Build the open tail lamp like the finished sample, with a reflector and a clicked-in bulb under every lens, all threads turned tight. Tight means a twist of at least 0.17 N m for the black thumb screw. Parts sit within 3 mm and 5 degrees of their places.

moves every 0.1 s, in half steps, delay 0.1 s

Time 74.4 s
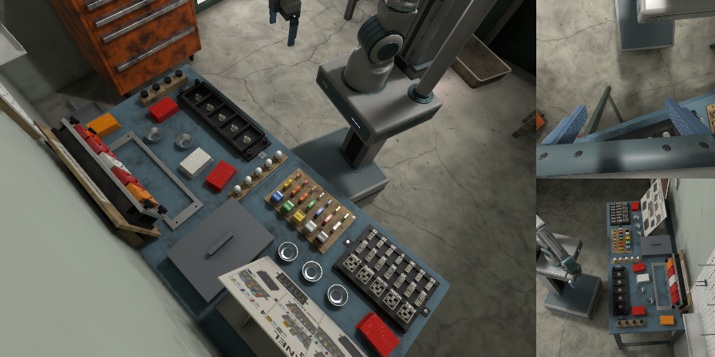C563 R518660466499600500548500412110e595559461

hold
B505500494
B516500479
B531499460
R496502500 B542498444
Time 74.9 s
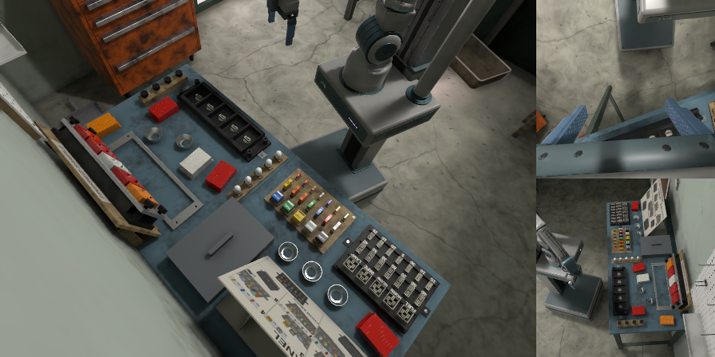C563 R515660467499600500545500411110e593559460

B546497440
B541498446
B530499462
B515500483
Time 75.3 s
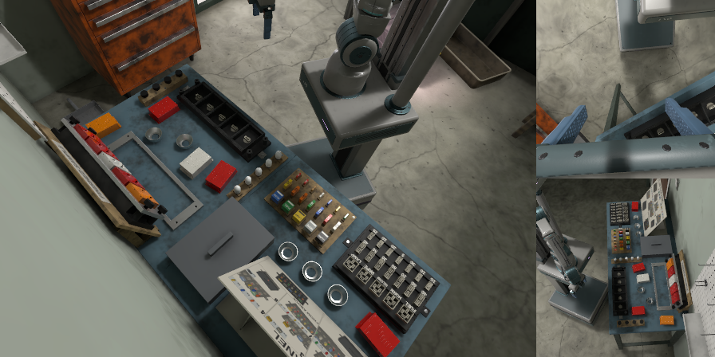C563 R500660475500600500530500405110e577559456

R503498499 B507500503
B507500522
B514500538
B520501552
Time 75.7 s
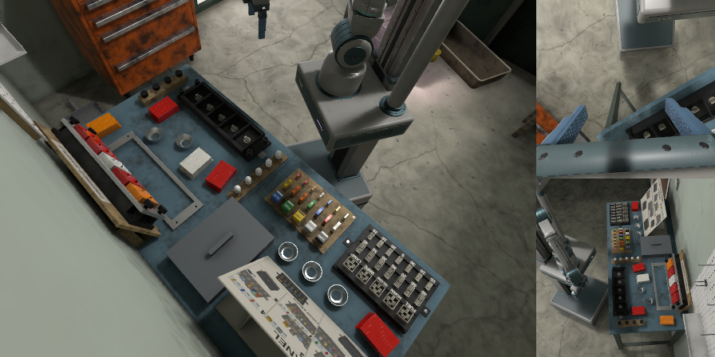C563 R497660473499600500531500405110e572559455

B526501563
R501500498 B529502572
B532502576
B532502579
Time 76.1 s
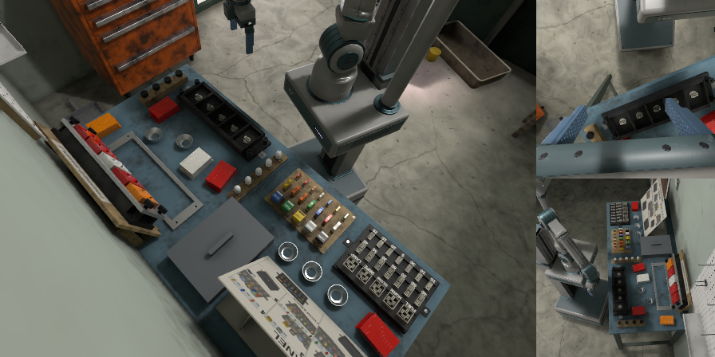C563 R485660452499600500548500412110e564559449

B532502575
B529502571
B526502562
B520501550
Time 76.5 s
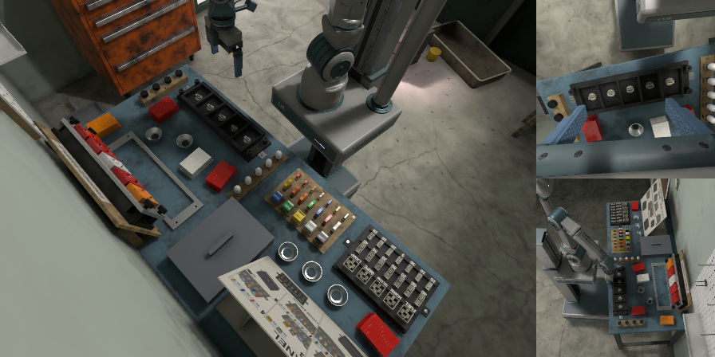C563 R477660426500600500565500424110e554559439

B515501534
B508500518
R500500503
hold
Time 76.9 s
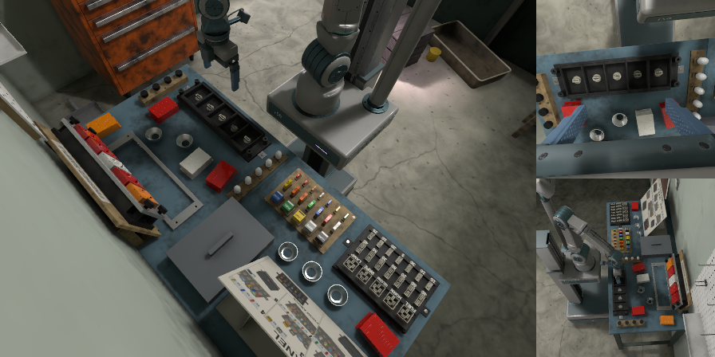C563 R475660414500600500572500430110e550559433

hold
hold
hold
R500502500
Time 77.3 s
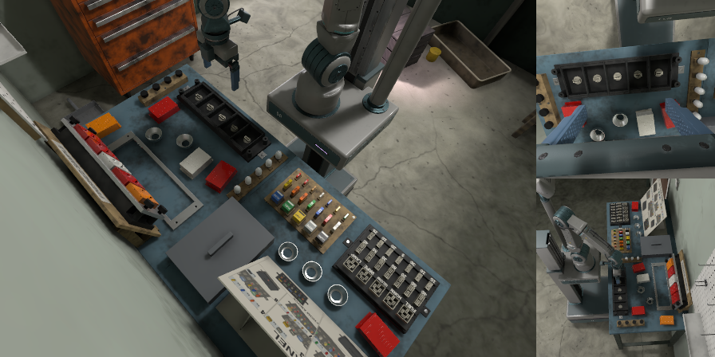C563 R475660415499600500571500430110e550559433

R500512500e500512500
R500524500e500524500
R500536500e500538500
R500546500e499542498
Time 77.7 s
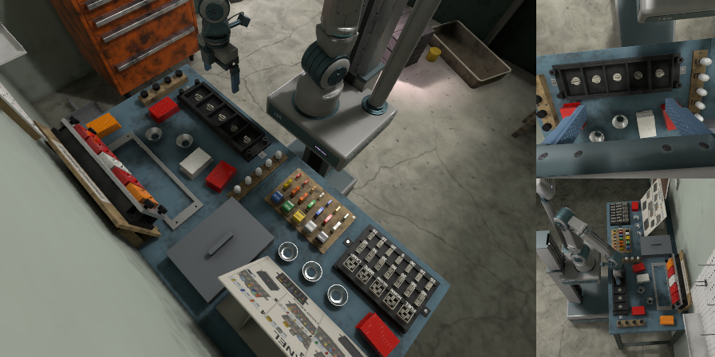C563 R475664415500600500571500430110e550561433

R500556500e495546497
R500552500e496544498
R500546500e500544500
R500542500e501544502
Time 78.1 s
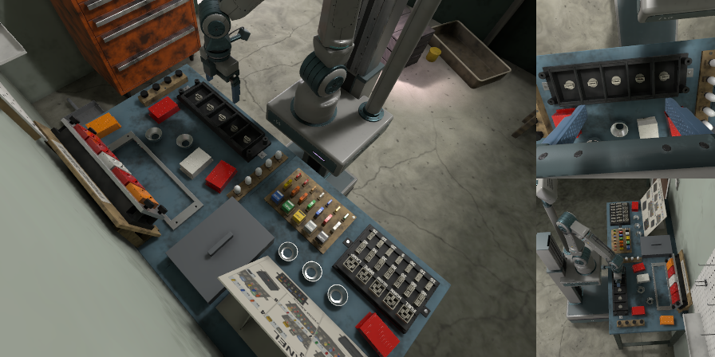C563 R475674415500600500572500430110e549570432

R500542500e501544502
R500544500e500544500
R500544500e500544500
R500544500e500544500
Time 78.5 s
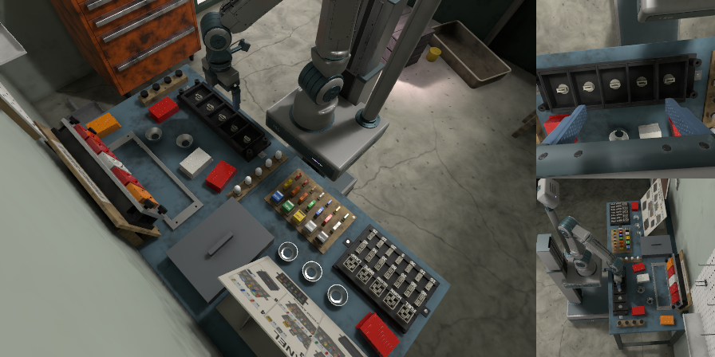C563 R475683415499600500571500430110e549579433

R500544500e500544500
R500542500e503544500
R500544500e500544500
R500542500e500544500
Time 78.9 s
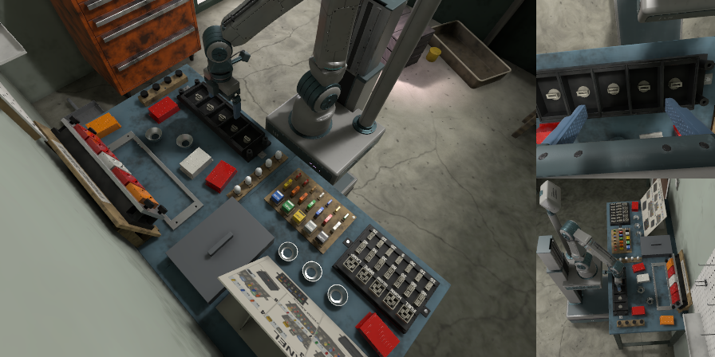C563 R475692415499600500572500430110e549588433

R500544500e500544500
R500540500e503544500
R500534500e505544503
R500522500e507534505
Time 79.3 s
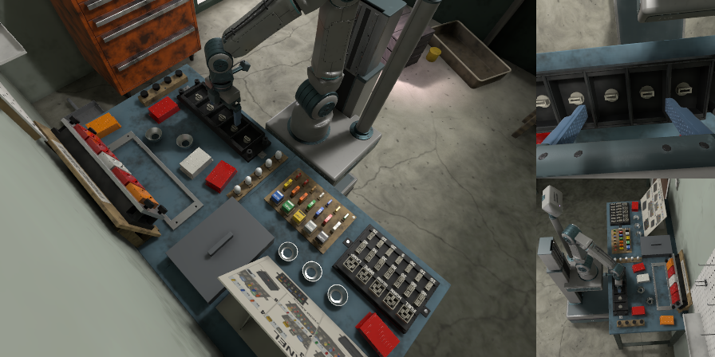C563 R475700415500600500572500430110e549597433

hold
hold
hold
hold
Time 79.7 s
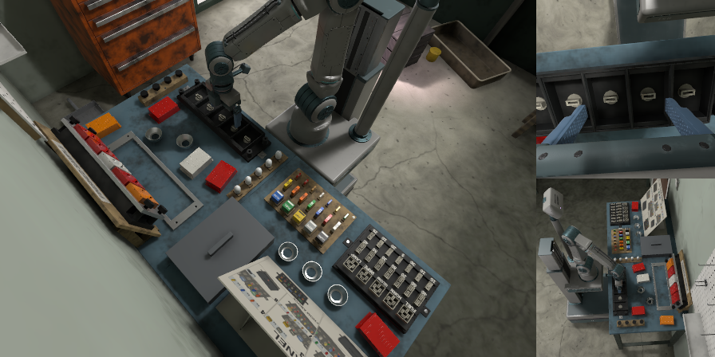C563 R475702415499600500572500430110e550601433

hold
R503474495500500500460
R509448482500500500460
R529446447500500500467
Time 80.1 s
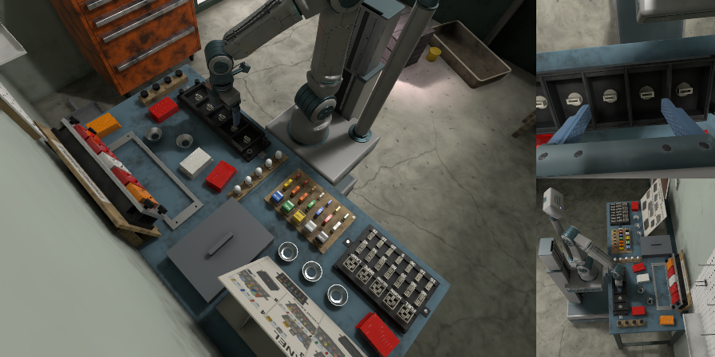C563 R475699414499600500571500430083e551601434

R546468412
R558486388
R562496385
R562502385
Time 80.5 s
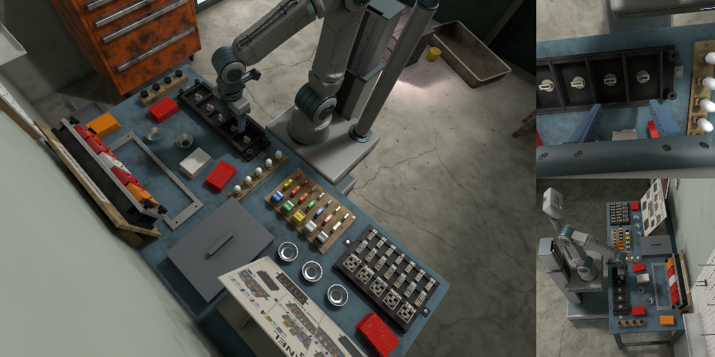C563 R485693396499600500571500430066e556601436

R561502383
R561502380
R561502380500500500500
R561502380
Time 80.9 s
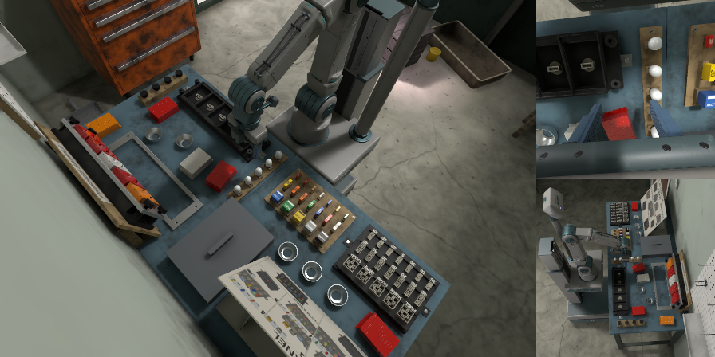C563 R496693375500600500571500430066e554601433

R560502382
R561502383
R562502382
R561502380
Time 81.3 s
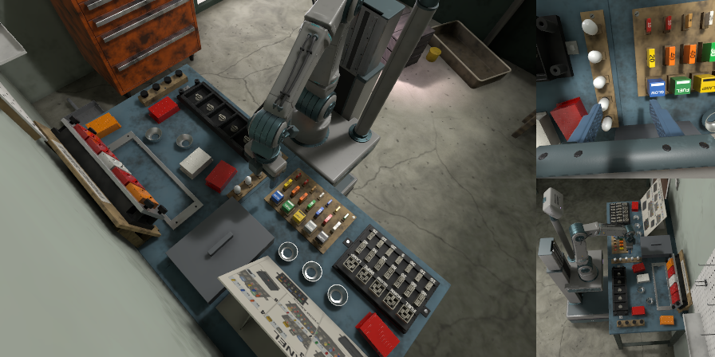C563 R510693349499600501571501430066e548601423

R561502380499498498500
R561502380
R561502380
R560502382
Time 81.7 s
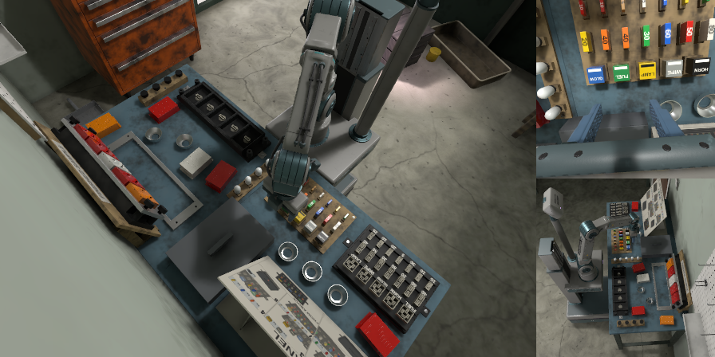C563 R523693324500600501572500431066e541604407

R561502383
R561502383
R559508384
R549532403
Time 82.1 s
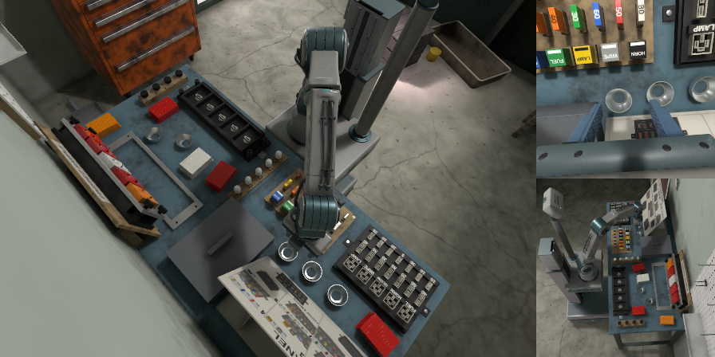C563 R536694300500600501572500431066e537612388

R537558429
R520570462
R507564486
R500540500
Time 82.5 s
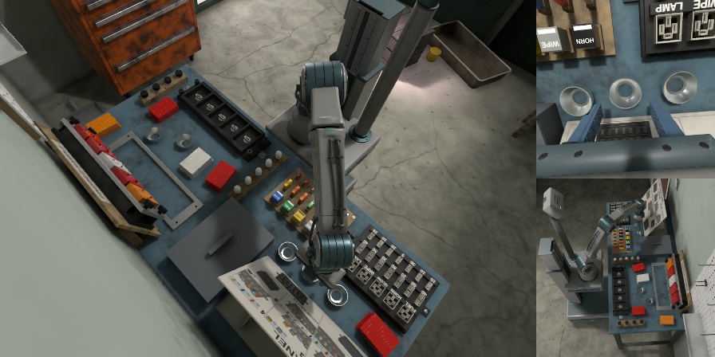C563 R543705288500600501572500431066e538621373

hold
hold
hold
hold
hold
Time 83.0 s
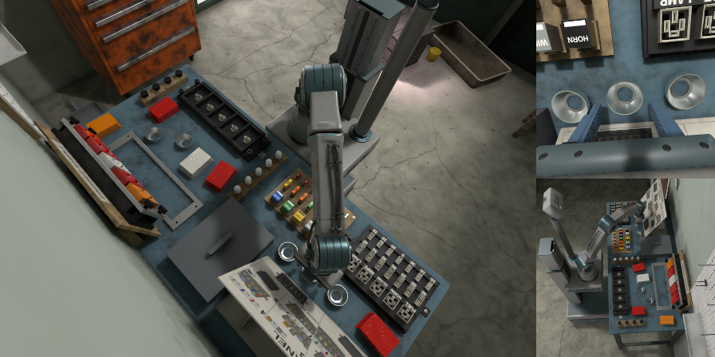C563 R543708288501600500572500431066e538622372

R504502505
R508506509
R508516509
R504526505
R501526502
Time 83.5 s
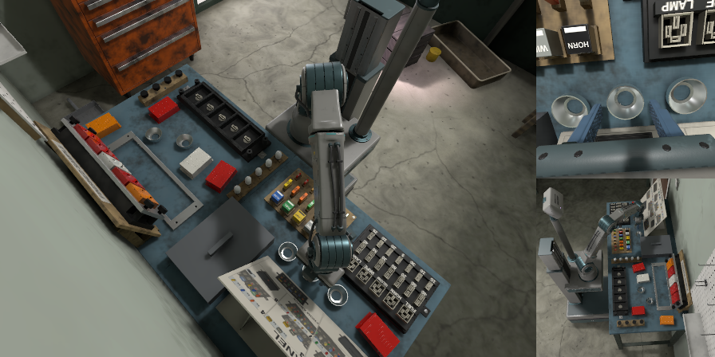C563 R544709289501600500572500431066e538622372

R500520500
R498512501
R498508501
R500504500498500501500
